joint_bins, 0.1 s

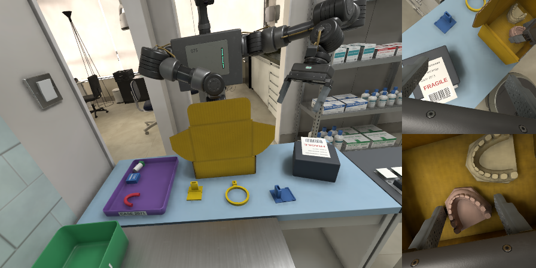R joints 95 -6 -115 83 -65 -5 -1, 548 17 21, 23 0 -97, 0 -100 0, 69. L joints 107 55 -96 105 -61 12 -88, 577 275 225, 31 -44 -84, -82 -58 0, 110. Torso joints 796. Base. Camera 1136 12 464, -87 -10 -49, -3 99 -14

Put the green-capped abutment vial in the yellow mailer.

134 129 132 132 124 132 130 161 128 128 128 128 128 128 128 255 128 128 128 128
